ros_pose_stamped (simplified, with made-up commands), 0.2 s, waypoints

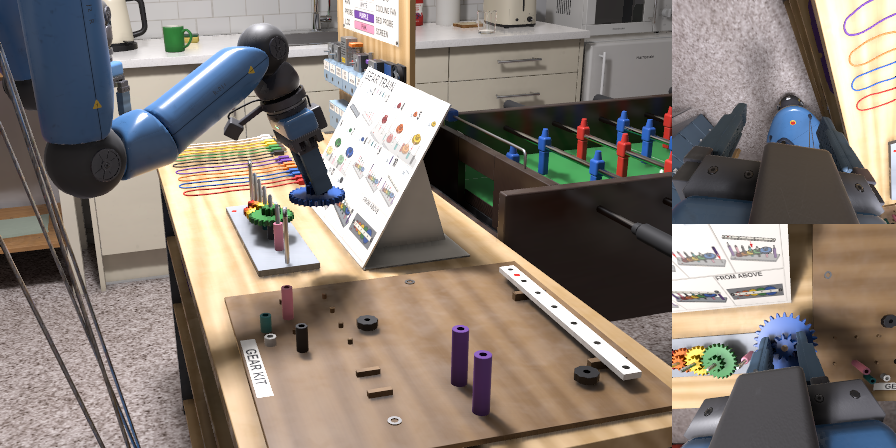R 446 -168 157, 33 -8 -94, -22 -97 1, 33. L 350 538 154, 0 0 -100, 60 -80 0, 94. Base. Camera -214 -1207 524, 52 78 -34, 83 -56 -3
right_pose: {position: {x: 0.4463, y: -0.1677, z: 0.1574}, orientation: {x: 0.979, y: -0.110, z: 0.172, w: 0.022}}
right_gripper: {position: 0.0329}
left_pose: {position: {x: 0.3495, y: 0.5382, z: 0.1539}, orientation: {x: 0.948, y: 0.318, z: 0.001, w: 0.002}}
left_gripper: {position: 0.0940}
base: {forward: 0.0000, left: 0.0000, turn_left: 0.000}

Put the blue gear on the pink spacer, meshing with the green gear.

right_pose: {position: {x: 0.4392, y: -0.1176, z: 0.1594}, orientation: {x: 0.979, y: -0.110, z: 0.170, w: 0.019}}
right_gripper: {position: 0.0010}
left_pose: {position: {x: 0.3496, y: 0.5383, z: 0.1538}, orientation: {x: 0.948, y: 0.318, z: 0.001, w: 0.002}}
base: {forward: -0.0001, left: -0.0001, turn_left: 0.000}
